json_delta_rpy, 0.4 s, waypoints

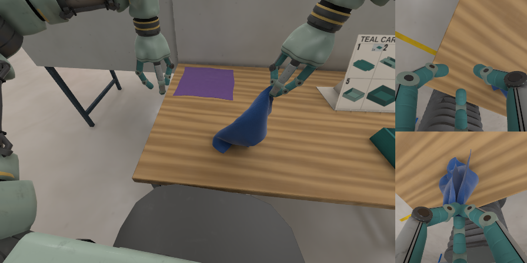R 479 -140 1039, 0 19 -98, -86 -50 -9, 0, tips 0 -8 144, 0 2 147, -10 2 145. L 520 197 999, 0 0 -100, 87 -49 0, 42, tips 0 29 147, 25 -15 146, -25 -15 146. Base. Head 9 49. Camera 103 12 1279, 65 10 -75, 15 -99 0

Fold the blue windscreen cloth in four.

{"right": {"position": {"x": 0.4, "y": -49.9, "z": -45.0}, "rotation": {"roll": 1.3, "pitch": -0.3, "yaw": 0.1}, "grip": 0.12, "thumb": {"thumb_x": 0.0, "thumb_y": 14.7, "thumb_z": -8.6}, "index": {"index_x": -23.8, "index_y": -15.6, "index_z": -21.4}, "middle": {"middle_x": 22.4, "middle_y": -8.9, "middle_z": -14.8}}, "left": {"position": {"x": 1.3, "y": -5.1, "z": -11.0}, "thumb": {"thumb_x": 0.0, "thumb_y": -0.2, "thumb_z": 0.0}, "index": {"index_x": 0.2, "index_y": -0.5, "index_z": 0.0}, "middle": {"middle_x": 0.0, "middle_y": -0.2, "middle_z": -0.1}}, "base": {"forward": 0.0, "left": 0.1, "turn_left": 0.0}, "head": {"pan": 0.2, "tilt": 0.0}}
